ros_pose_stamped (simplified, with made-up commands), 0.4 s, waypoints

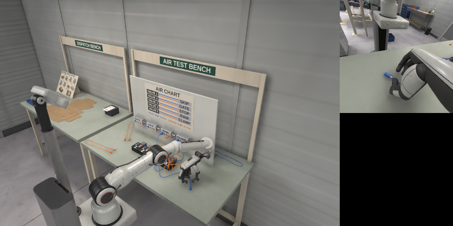R 612 -176 874, -26 -27 -93, -72 69 0, 14, tips 24 42 155, 25 91 156, 9 61 106, -14 57 94, -30 56 85. Base. Camera -395 -867 2063, 68 57 -46, 64 -77 -2
pose: {position: {x: 0.6121, y: -0.1759, z: 0.8744}, orientation: {x: 0.385, y: -0.903, z: 0.075, w: 0.175}}
gripper: {position: 0.0135}
thumb: {thumb_x: 0.0242, thumb_y: 0.0416, thumb_z: 0.1546}
index: {index_x: 0.0248, index_y: 0.0913, index_z: 0.1565}
middle: {middle_x: 0.0089, middle_y: 0.0615, middle_z: 0.1055}
ring: {ring_x: -0.0144, ring_y: 0.0573, ring_z: 0.0940}
little: {little_x: -0.0304, little_y: 0.0555, little_z: 0.0845}
base: {forward: 0.0000, left: 0.0000, turn_left: 0.000}

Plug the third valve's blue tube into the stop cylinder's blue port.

pose: {position: {x: 0.5927, y: -0.1957, z: 0.8615}, orientation: {x: 0.400, y: -0.897, z: 0.074, w: 0.175}}
gripper: {position: 0.0132}
thumb: {thumb_x: 0.0237, thumb_y: 0.0413, thumb_z: 0.1541}
index: {index_x: 0.0246, index_y: 0.0914, index_z: 0.1565}
middle: {middle_x: 0.0088, middle_y: 0.0615, middle_z: 0.1056}
ring: {ring_x: -0.0145, ring_y: 0.0574, ring_z: 0.0942}
little: {little_x: -0.0294, little_y: 0.0556, little_z: 0.0847}
